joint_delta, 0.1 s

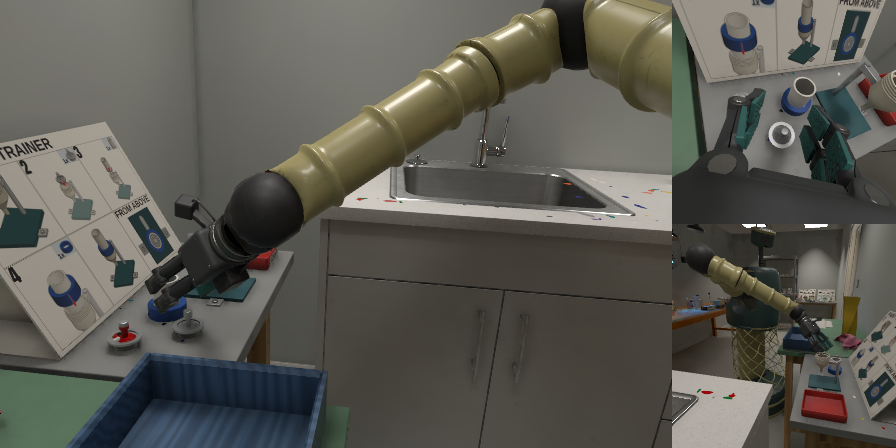R joints 115 47 47 121 -145 -53 -81, 797 -210 85, 76 2 -65, 2 -100 0, 58. Torso joints 579. Camera 215 171 404, 59 -74 -31, -77 -63 4

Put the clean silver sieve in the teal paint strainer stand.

R499505496501495495507500
